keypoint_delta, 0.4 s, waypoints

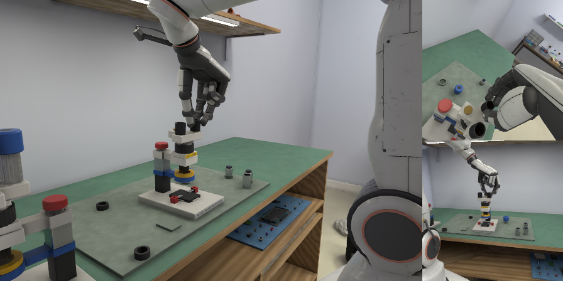R -40 111 798, -6 100 5, 55 -1 84, 18, tips 23 47 176, 34 88 178, 8 86 177, -14 61 79, -31 60 72. Base. Camera 359, 0 21 98, 100 -1 0

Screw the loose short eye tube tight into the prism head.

R496501502501499520503501473t499503499i500497499m500499499r500500500l501500500 B500500500
